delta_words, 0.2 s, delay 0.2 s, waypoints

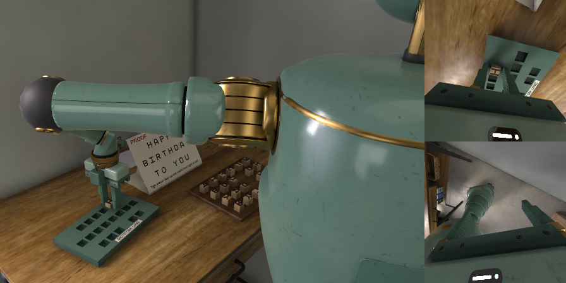R 619 326 743, 0 100 0, 100 0 -8, 110. L -254 610 818, 0 100 0, 88 0 -48, 31. Base. Camera 643, 1 46 89, 100 -3 0

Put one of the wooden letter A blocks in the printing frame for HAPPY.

R right 0 L right 10 up 30 ccw 1 B500500500
